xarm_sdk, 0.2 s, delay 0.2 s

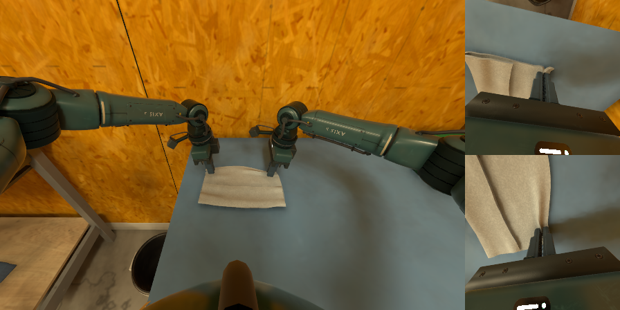R 535 -114 817, 1 13 -99, 100 -3 0, 4. L 543 83 817, 1 -15 -99, 100 -3 1, 3. Base. Camera 113 2 1246, 76 2 -65, 2 -100 0
right.set_servo_cartesian([535.0, -114.2, 816.7, 179.9, -7.6, 88.1])
right.set_gripper_position(34)
left.set_servo_cartesian([542.8, 83.5, 816.8, 179.4, 8.3, 88.2])
left.set_gripper_position(24)
base.move(0.0, 0.0, 0.0)

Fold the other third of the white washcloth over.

right.set_servo_cartesian([530.9, -114.3, 813.6, 180.0, -7.6, 88.1])
right.set_gripper_position(42)
left.set_servo_cartesian([542.4, 83.6, 814.7, 179.6, 8.3, 88.2])
left.set_gripper_position(47)
base.move(0.0, -0.3, 0.0)
